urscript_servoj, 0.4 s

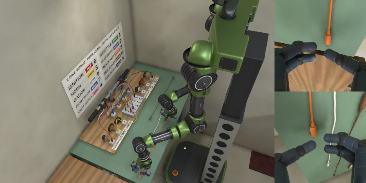R joints -53 -4 90 10 -110 59, 292 1 32, 31 -25 -92, 95 6 30, 13, tips 0 -16 130, 12 15 131, -12 14 130. L joints 42 -11 97 -27 -94 -41, 294 485 32, 26 24 -93, -96 10 -25, 13, tips 0 16 130, 12 -14 130, -12 -14 131. Torso joints 766. Base. Camera -56 1001 1390, 35 -60 -72, -90 -44 -7
servoj([-0.9308, -0.0650, 1.5675, 0.1751, -1.9277, 1.0294]) # right
rq_move(229) # right
set_thumb([0.000, -0.016, 0.130]) # right
set_index([0.012, 0.015, 0.131]) # right
set_middle([-0.012, 0.014, 0.130]) # right
servoj([0.7417, -0.1983, 1.6961, -0.4799, -1.6488, -0.7179]) # left
rq_move(228) # left
set_thumb([0.000, 0.016, 0.130]) # left
set_index([0.012, -0.014, 0.130]) # left
set_middle([-0.012, -0.014, 0.131]) # left
set_torso([0.766])
set_base([0.000, 0.000, 0.0000])

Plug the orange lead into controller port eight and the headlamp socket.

servoj([-0.9047, 0.0330, 1.3801, 0.2382, -1.9503, 1.0392]) # right
set_index([0.012, 0.014, 0.131]) # right
servoj([0.6687, -0.1927, 1.6093, -0.5403, -1.6516, -0.5620]) # left
set_base([0.000, 0.000, 0.0002])
